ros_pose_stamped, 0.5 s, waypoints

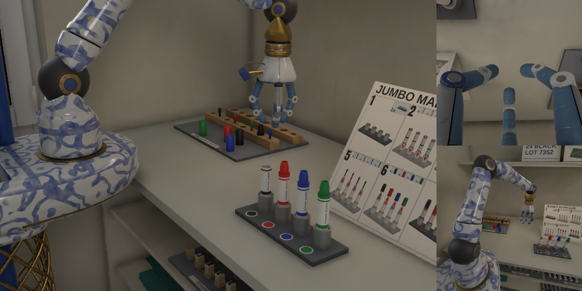R 463 -252 169, -3 2 -100, 53 85 0, 35, tips 0 -25 146, 22 13 147, -22 13 146. Base. Camera -291 -1138 522, 52 78 -34, 83 -56 -1
pose: {position: {x: 0.4628, y: -0.2525, z: 0.1690}, orientation: {x: -0.277, y: -0.961, z: -0.006, w: 0.016}}
gripper: {position: 0.0349}
thumb: {thumb_x: 0.0000, thumb_y: -0.0250, thumb_z: 0.1463}
index: {index_x: 0.0224, index_y: 0.0129, index_z: 0.1470}
middle: {middle_x: -0.0220, middle_y: 0.0129, middle_z: 0.1463}
base: {forward: 0.0000, left: 0.0000, turn_left: 0.000}

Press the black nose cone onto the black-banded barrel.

pose: {position: {x: 0.5724, y: -0.0863, z: 0.1346}, orientation: {x: -0.278, y: -0.961, z: -0.006, w: 0.005}}
gripper: {position: 0.0347}
thumb: {thumb_x: 0.0000, thumb_y: -0.0251, thumb_z: 0.1463}
index: {index_x: 0.0224, index_y: 0.0130, index_z: 0.1469}
middle: {middle_x: -0.0220, middle_y: 0.0130, middle_z: 0.1466}
base: {forward: 0.0002, left: -0.0001, turn_left: 0.000}
